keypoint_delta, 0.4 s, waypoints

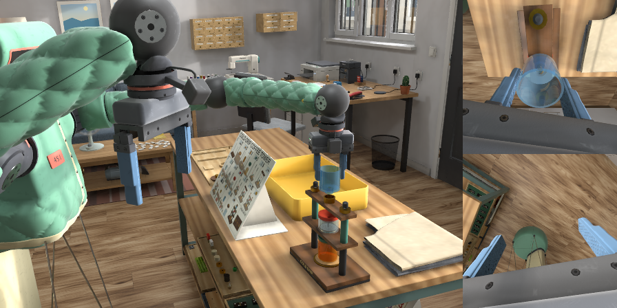R -110 223 564, 0 100 0, -45 0 -89, 110. L 252 445 1104, 0 100 0, 100 0 5, 57. Base. Camera 742, -1 32 95, 100 5 0

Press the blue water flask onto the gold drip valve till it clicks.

R500500500 L501502501490499499509499500
